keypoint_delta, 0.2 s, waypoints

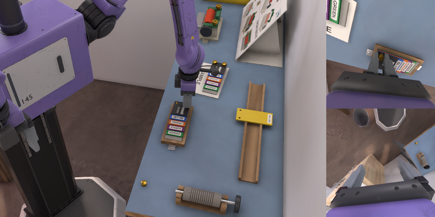R -304 626 473, 0 100 0, 67 0 74, 94. L 86 961 978, 0 100 0, -7 0 -100, 17. Base. Camera 1018, 0 71 70, 100 0 0

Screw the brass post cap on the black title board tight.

R500500500 L500500500484500513516500487 B500500500
